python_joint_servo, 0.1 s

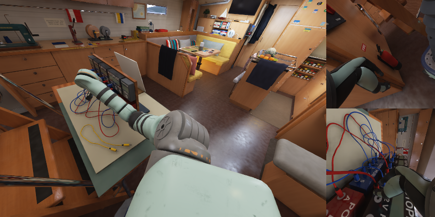R joints 41 33 11 84 19 -116 31, 533 -545 1024, -30 -59 -75, 89 -45 0, 2, tips 11 28 105, 13 48 107, 6 37 55. L joints -27 31 -23 75 5 3 16, 131 339 538, 0 0 -100, -99 17 0, 13, tips 13 -21 105, 13 -57 105, 5 -37 62. Torso joints 279. Base. Head -72 40. Camera 63 -81 1415, 17 -73 -66, -95 -30 8
right.servo_j([0.723, 0.584, 0.201, 1.466, 0.329, -2.026, 0.544])
right.gripper.move(0.002)
right.move_thumb(0.011, 0.028, 0.105)
right.move_index(0.013, 0.048, 0.107)
right.move_middle(0.006, 0.037, 0.055)
left.servo_j([-0.474, 0.537, -0.407, 1.308, 0.096, 0.051, 0.288])
left.gripper.move(0.013)
left.move_thumb(0.013, -0.021, 0.105)
left.move_index(0.013, -0.057, 0.105)
left.move_middle(0.005, -0.037, 0.062)
torso.move(0.279)
base.move(0.000, 0.000, 0.000)
head.move(-1.264, 0.703)

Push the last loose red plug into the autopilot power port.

right.servo_j([0.708, 0.601, 0.221, 1.475, 0.351, -2.011, 0.521])
right.gripper.move(0.000)
right.move_thumb(0.012, 0.040, 0.101)
right.move_index(0.015, 0.037, 0.103)
right.move_middle(0.006, 0.037, 0.054)
left.move_middle(0.005, -0.037, 0.063)
